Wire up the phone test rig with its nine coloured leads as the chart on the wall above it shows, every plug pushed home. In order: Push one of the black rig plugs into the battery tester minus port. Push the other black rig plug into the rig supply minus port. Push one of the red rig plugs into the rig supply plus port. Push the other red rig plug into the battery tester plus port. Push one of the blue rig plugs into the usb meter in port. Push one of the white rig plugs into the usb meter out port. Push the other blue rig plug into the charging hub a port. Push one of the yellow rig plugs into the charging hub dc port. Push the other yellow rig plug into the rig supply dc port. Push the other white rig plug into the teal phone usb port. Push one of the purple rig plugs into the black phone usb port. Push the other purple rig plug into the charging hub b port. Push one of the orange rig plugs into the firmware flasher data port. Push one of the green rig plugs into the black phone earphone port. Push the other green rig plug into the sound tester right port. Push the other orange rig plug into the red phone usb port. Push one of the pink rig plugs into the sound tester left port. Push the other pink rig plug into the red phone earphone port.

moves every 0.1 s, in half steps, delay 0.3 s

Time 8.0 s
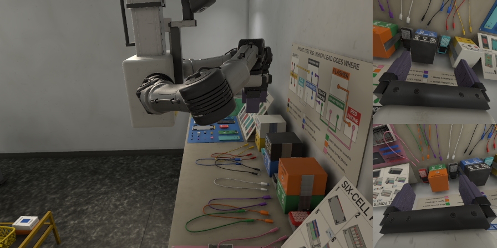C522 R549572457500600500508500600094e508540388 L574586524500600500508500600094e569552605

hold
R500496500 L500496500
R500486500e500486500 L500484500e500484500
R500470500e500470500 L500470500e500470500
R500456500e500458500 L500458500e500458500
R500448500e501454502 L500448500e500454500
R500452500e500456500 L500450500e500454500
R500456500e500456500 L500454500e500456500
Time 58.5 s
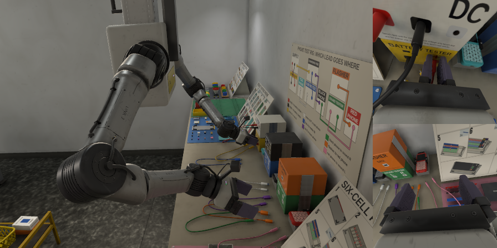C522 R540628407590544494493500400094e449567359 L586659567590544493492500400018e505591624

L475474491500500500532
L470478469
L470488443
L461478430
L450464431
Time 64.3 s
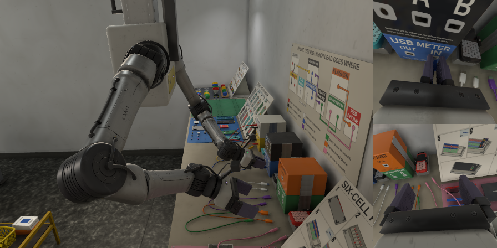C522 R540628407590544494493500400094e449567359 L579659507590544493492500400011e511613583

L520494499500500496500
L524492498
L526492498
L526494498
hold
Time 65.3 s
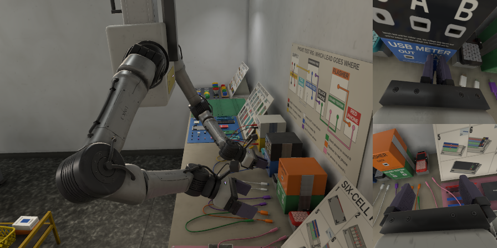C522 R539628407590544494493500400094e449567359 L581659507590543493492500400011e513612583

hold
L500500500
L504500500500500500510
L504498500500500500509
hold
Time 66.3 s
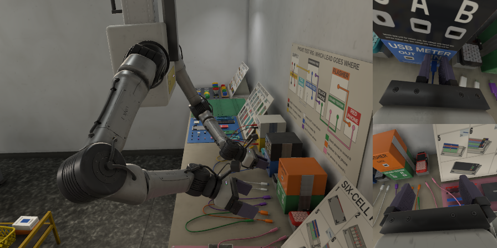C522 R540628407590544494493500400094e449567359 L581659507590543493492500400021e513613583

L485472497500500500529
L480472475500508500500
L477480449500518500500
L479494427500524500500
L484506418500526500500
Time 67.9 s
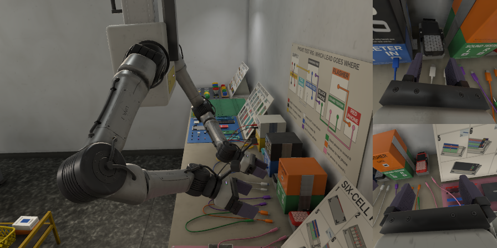C522 R540628407590544494493500400094e449567359 L574655487586543472469499405050e516613576

L498532496
L499526498
L500520500
L500516500
L500510500
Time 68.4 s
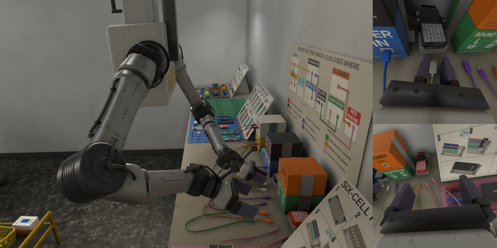C522 R540628407590544494493500400094e449567359 L574664486585544471468500405025e514614572

hold
hold
L500500500500500500475
hold
hold
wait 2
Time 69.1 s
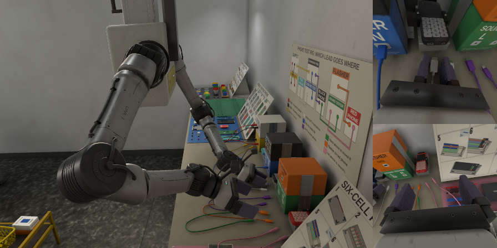C522 R540628407590544494493500400094e449567359 L574667486585544471468500405025e514614571

hold
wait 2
L489482501
L478466505
L459468524500496500500
L451480549500492500500
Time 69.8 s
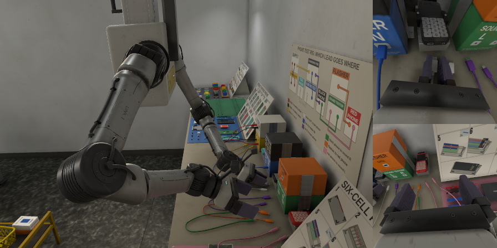C522 R540628407590544494493500400094e449567359 L574667486585544471468500405015e514614571

L463482576500486500500
L490478596499482498500
L504482605499480498500
L506492605500478500500e486482567
L512504591500480500500
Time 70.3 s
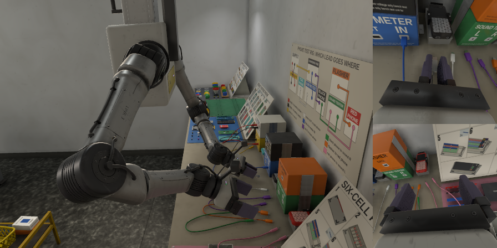C522 R539628407590544494493500400094e449567359 L564660495586545476474500404015e508614582

L527510572500484500500
L539510538
L544504511
L541500496
L534500496
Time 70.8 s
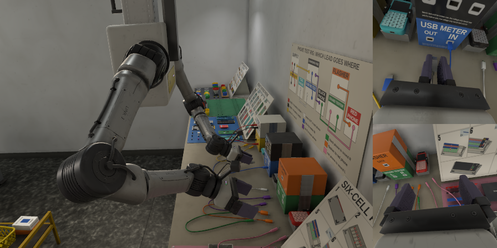C522 R540628407590544494493500400094e449567359 L567659520589545491491499400015e504610598

L520500499
hold
hold
hold
L506500499
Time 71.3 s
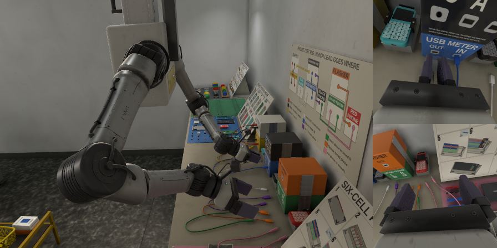C522 R540628407590544494493500400094e449567359 L577659521589545492492499400015e509609596

L513500500500498500500
L515500499
L512500498
L511500499
L510498502
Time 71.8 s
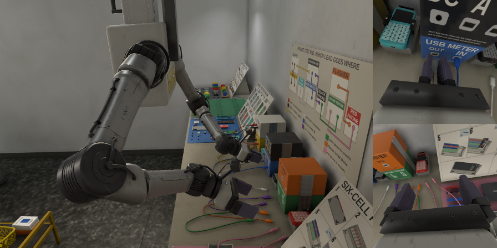C522 R540628407590544494493500400094e449567359 L578659521589545493492499400015e509609596

L512498501
L516496500501500497500
L521494498
L526492498500500496500
L526492498
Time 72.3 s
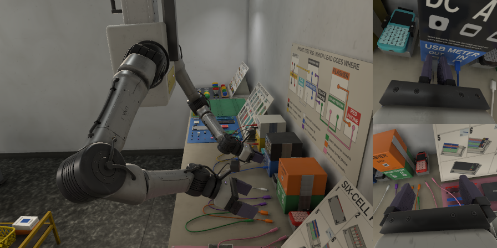C522 R539628407590544494493500400094e449567359 L580659521589545493492499400015e511609595

hold
L520492499
L515494499
L504496500499500498500
L494500501500500500500
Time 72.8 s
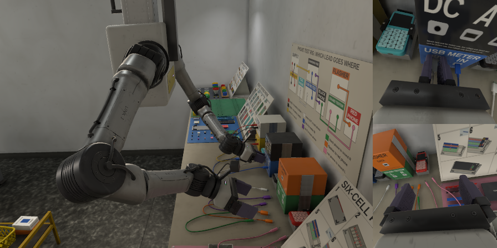C522 R539628407590544494493500400094e449567359 L582659521589545493492500400015e512609594

L491502500
hold
hold
L497500499
L502498499500500500510
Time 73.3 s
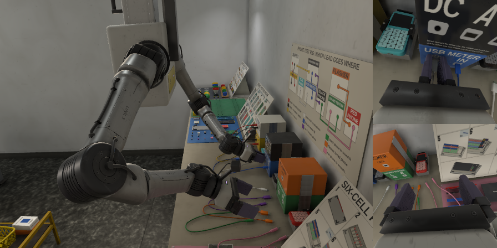C522 R540628407590544494493500400094e449567359 L582659521589545493492500400015e511609594

L503498501500500500509
hold
hold
hold
hold
L499498498
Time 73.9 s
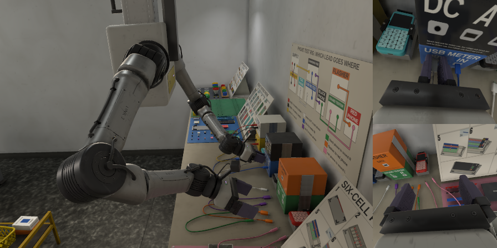C522 R540628407590544494493500400094e449567359 L582659521589545493492500400021e512609594

L491482500
L478468505500500500526
L457470525500498500500
L440482545
L431494562500496500500
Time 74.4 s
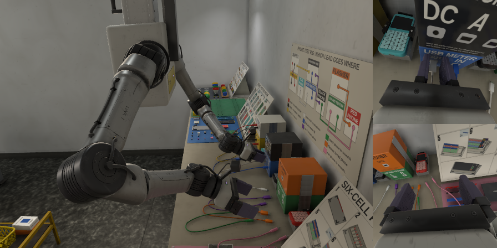C522 R540628407590544494493500400094e449567359 L581656521589545493492500400024e511609595

L429504567e455482560
L429508567501496497500e456480557
L430510564
L443508551500496500500
L461504534
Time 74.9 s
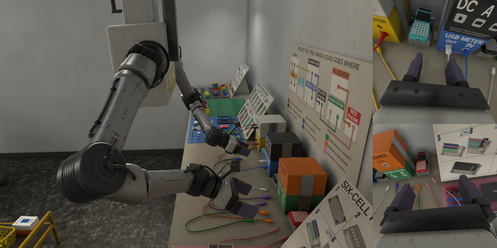C522 R540628407590544494493500400094e449567359 L564654534589545495494500400050e502606608

L483502516
L495502507
hold
hold
L507514496500498500475
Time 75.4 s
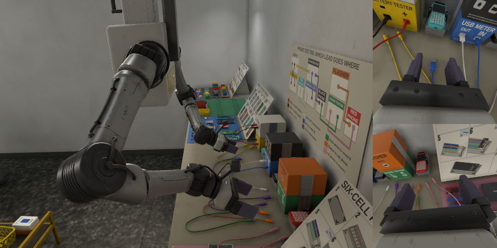C522 R540628407590544494493500400094e449567359 L553655544590544497496500400050e493601618

L513526495
L517534493500498500500
L516534496500498500500
L512532496
L505528497500498500500
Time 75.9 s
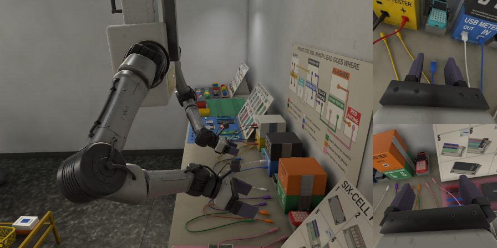C522 R540628407590544494493500400094e449567359 L555659544590544498497500400041e494603616

L502522499
L500518500500500500500
L500510500
L500504500
hold
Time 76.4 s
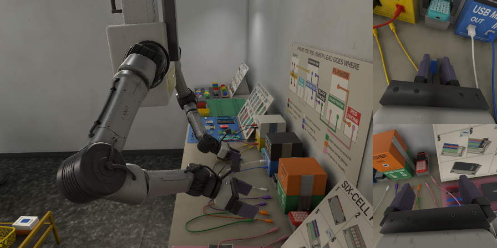C522 R540628407590544494493500400094e449567359 L557666543590544499499500400025e494606612

L500502500500500500475
hold
hold
hold
hold
